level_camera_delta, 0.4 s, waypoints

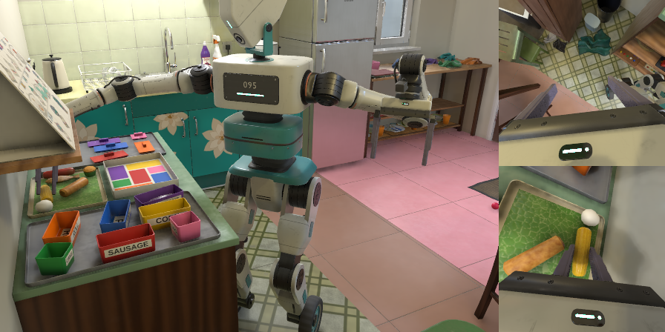R -721 640 1329, 4 83 -55, -85 -26 -46, 37. L 415 454 1123, -11 97 -24, -91 0 42, 128. Base. Camera 675, -1 39 92, 100 2 0

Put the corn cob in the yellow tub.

R500483502500500500498 B500500500
